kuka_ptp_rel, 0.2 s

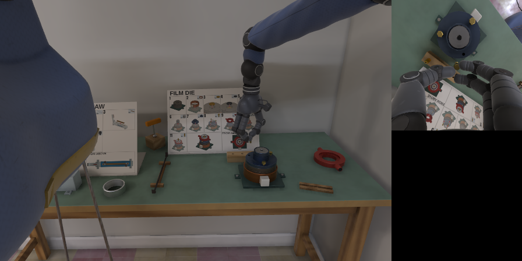R joints 84 63 -106 102 -70 -7 -7, 679 -485 966, 0 0 -100, -71 71 -1, 1, tips 0 -14 159, 15 13 161, -15 5 157. Torso joints 910. Base. Camera -254 -434 1410, 90 15 -41, 15 -99 -4

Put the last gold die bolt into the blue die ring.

PTP_REL {A1 -0.91, A2 0.26, A3 -0.53, A4 0.73, A5 0.93, A6 -1.08, A7 2.46}
GRIP(0.0)
SET_torso({t1 -1.1})
SET_base({forward 0.1, left 0.0, turn_left 0.05})
